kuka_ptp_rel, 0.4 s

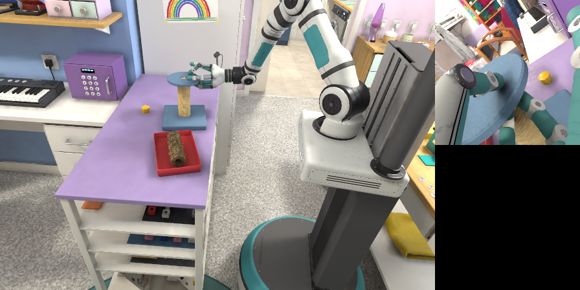R joints 45 39 114 118 71 27, 640 -279 998, 97 21 -8, -8 3 -100, 15, tips 0 -20 145, 91 -29 144, 8 10 146, -8 10 146, -91 -29 144. Torso joints 641. Base. Camera 308 875 1505, 14 -80 -59, -98 -20 4

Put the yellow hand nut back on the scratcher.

PTP_REL {A1 0.22, A2 -0.03, A3 -0.13, A4 -0.25, A5 0.03, A6 0.19}
GRIP(21.2)
SET_thumb({thumb_x 0.0, thumb_y 0.1, thumb_z 1.1})
SET_index({index_x 14.8, index_y -5.1, index_z -10.0})
SET_middle({middle_x 3.0, middle_y 3.8, middle_z 0.0})
SET_ring({ring_x -2.7, ring_y 4.5, ring_z 0.1})
SET_little({little_x -14.9, little_y -5.1, little_z -9.0})
